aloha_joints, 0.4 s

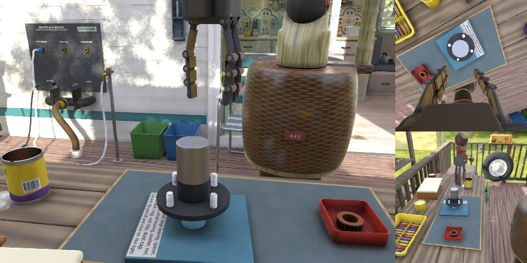R joints 17 14 27 92 0 47 -1, 575 -167 274, 0 0 -100, -28 -96 0, 70. Torso joints 266. Camera 1137 -26 400, -90 -27 -34, -28 96 -1
[0.300, 0.243, 0.467, 1.600, 0.005, 0.827, -0.021, 0.53, 0.266]

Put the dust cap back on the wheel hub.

done
